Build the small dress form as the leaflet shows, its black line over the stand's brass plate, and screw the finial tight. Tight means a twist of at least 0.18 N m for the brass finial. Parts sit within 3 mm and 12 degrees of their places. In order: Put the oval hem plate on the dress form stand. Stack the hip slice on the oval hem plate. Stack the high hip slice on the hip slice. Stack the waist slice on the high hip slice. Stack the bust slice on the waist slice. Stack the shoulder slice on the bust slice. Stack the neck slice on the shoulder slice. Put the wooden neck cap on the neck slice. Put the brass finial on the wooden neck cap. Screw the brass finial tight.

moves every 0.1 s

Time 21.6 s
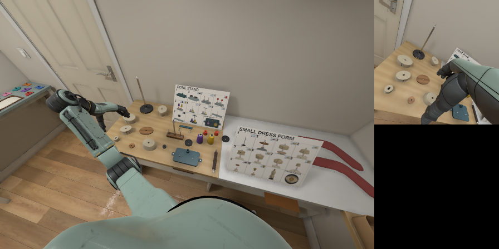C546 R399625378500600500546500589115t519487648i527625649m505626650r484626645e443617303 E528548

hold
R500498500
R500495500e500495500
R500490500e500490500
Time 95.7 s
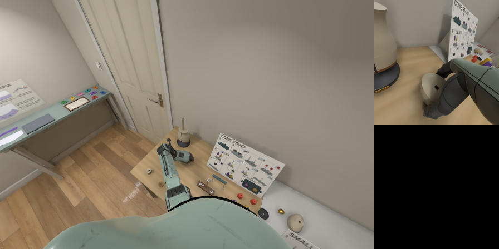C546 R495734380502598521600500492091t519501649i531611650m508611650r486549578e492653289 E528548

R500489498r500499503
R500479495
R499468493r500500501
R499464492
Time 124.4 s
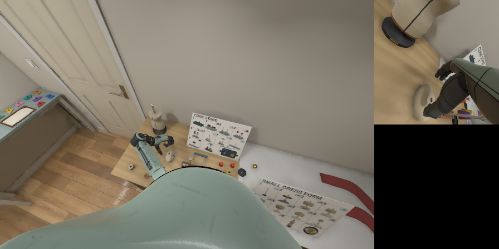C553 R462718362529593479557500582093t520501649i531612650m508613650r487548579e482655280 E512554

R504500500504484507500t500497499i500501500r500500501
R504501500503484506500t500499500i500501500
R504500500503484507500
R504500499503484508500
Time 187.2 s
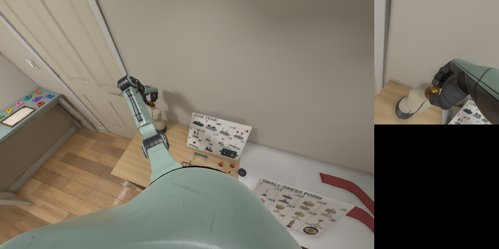C553 R439653417500600500548500588028t518532649i531579649m508579649r486551567e468627318 E512554

R501500500500462500500r500497508
R500500500500462501500r500498508
R500500500500462501500r500500505
R501500500500462501500r500500504
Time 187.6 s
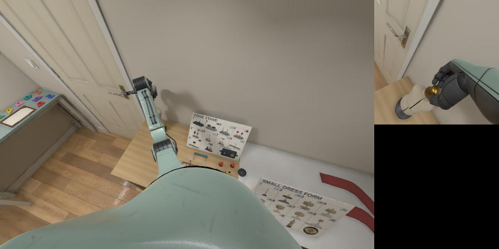C553 R439653417501600500485500599029t519532649i531580649m508580650r487548578e477633316 E512554

R501500500499462501500
R501500501499462501500r500500501
R501500501499462502500
R501500500499462502500
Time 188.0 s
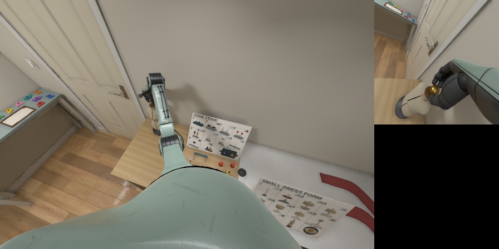C553 R439653417501600500433500574029t519532649i531580649m508580650r487548579e484629322 E512554

R501499500499462501500t500501500m500498500
R501499501499464501500t500505500i500497500m500495500
R500500501499466501500m500495500
R501500500499476501500t500504500i500496500
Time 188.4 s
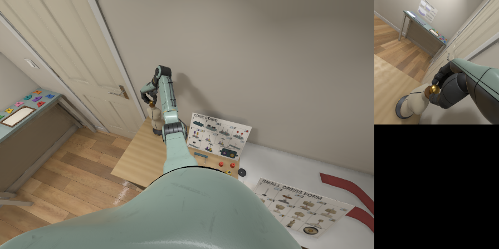C553 R439653418500600500404500527024t519535649i531578650m508577650r486548579e487617333 E512554

R500499499500489500500t500501500i500501501m500499500
R500499499500506500500t500505499i499499500m500498499r500500499
R500500499499522500500t501509498i499497499m500496498r500500497
R500500499500531500500t501512496i499495498m500494497r500500496
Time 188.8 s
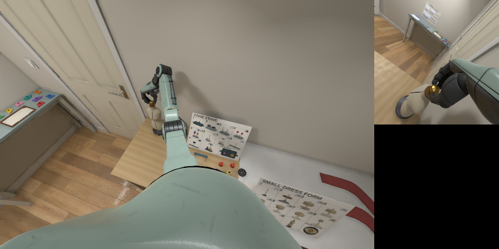C553 R439653417500600500406500533022t519536649i530578650m508576650r486548578e487619332 E512554

R499500499500535500500t502511497
R499500499500538500500t502511497i500494499m499493498r500500497
R499499499500538500500r500500497
R499499499500538500500i499495499r500500497
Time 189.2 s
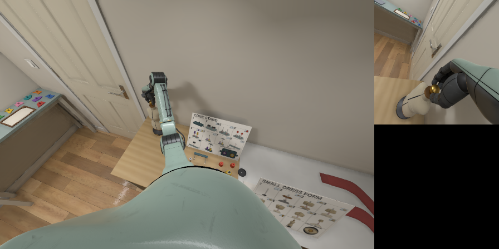C553 R439653417500600499437500578021t518536648i531577650m508575650r487548574e484630321 E512554

R499500499500539499500m500494498r500501497
R498500500501539499500r500501497
R498500500501539499500
R498500500500538499500t503512497m500495498r500501497
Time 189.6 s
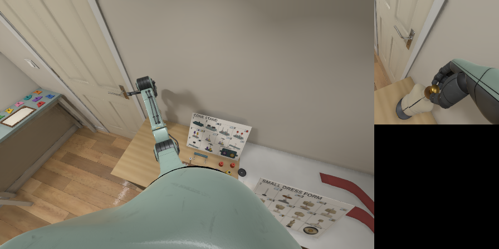C553 R439653417499600500491500600021t518536648i530577650m508575650r486549570e477633316 E512554

R498500501500538499500
R498500501500539499500
R498499501500539499500r500502499
R498499501500538499500
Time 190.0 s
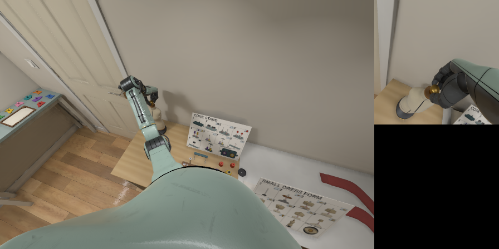C553 R439653417499600500547501588021t519536648i530577650m508575650r486550568e467627318 E512554

R498499501500536499500
R499499501500533499500t502510498i500497499m500496499
R499499501500521499500t501504500i500499500m500498500
R499499502500506499500t500499500i500501500m500501500r500499500
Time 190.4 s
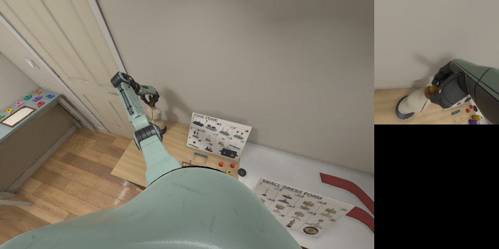C553 R439653417500600500581500559021t518536649i531577650m508575650r486552568e460615324 E512554

R500499501500489500500
R500500501500476500500i500501500
R501500500500468500500t501499500i500502500m500501500
R501500500500464500500t500498500i500503500m500502500
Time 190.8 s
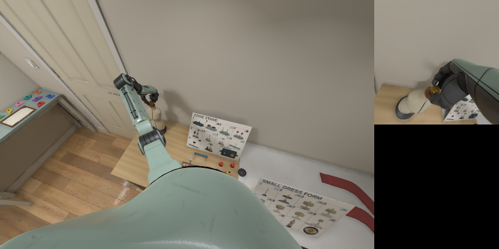C553 R439653417500600500559500581025t519534649i531579650m508577650r486551568e465623320 E512554

R500501500500462501500i500502500
R501501500500462501500i499500500
R501500500500462501500i500499500m500502500r500499503
R501500500500462501500t501500500i501500500r500499506
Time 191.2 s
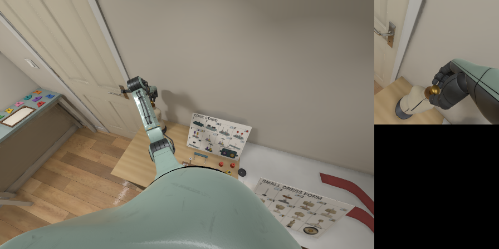C553 R439653417500600500505500600028t518532649i530580650m508579650r486551568e474632316 E512554

R501500500500462501500i501501500r500499506
R501500500500462501500t501499500i500501500r500499507
R501499500500461501500r500499506
R501500501499462501500r500499505
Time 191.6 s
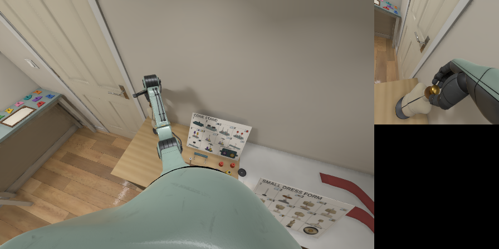C553 R439653417501600501449500586029t519532649i531581650m508580650r487549577e482632319 E512554

R501501501499462501500
R501500501499462501500
R501499500499463501500t500504500i500497500m501496500
R500499500499465501500t500505500i500496500m501495500
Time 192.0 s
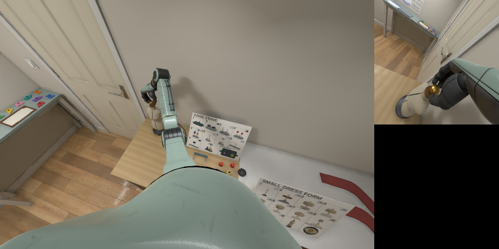C553 R439653417501600500414501550030t519531649i531581650m508580650r487548579e487623329 E512554

R500499500499471501500t500505500i500496500m500495500
R500499500499483501500t500501500i500501500m500499500
R500499499500499500500t500505498i500498499m500498498r500500499
R501500499500516500500t500509497i499496499m500497498r500500496
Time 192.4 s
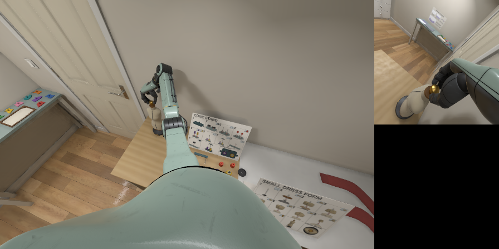C553 R439653417500600500402500520024t520535649i531579650m508576650r487548579e487615334 E512554

R500500499500528500500t501511497i499495499m500496498
R499499499500534500500i499495499m499495499r500500496
R499500499500537500500r500500497
R499500499500538500500m500495498r500500497
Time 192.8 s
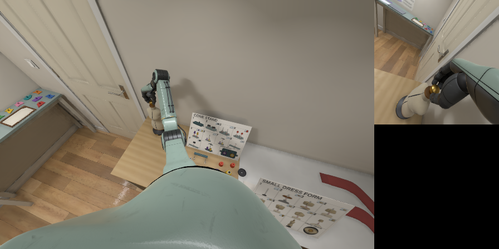C553 R439653417500600500418500558021t519536648i530577650m508576650r487548575e486627325 E512554

R499500499500538500500t502510498i499495499m500495498r500501497
R499500500500538499500
R499500500500538499500r500501497
R499500500500538499500
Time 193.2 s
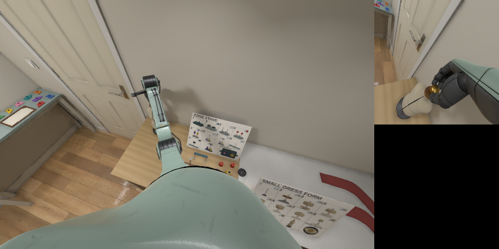C553 R439653417499600499470500595021t519536648i530577650m508575649r487549571e480633317 E512554

R499500500500539499500r500501497
R499500500500539499500
R498500501500538499500
R498500501500538498500r500502499
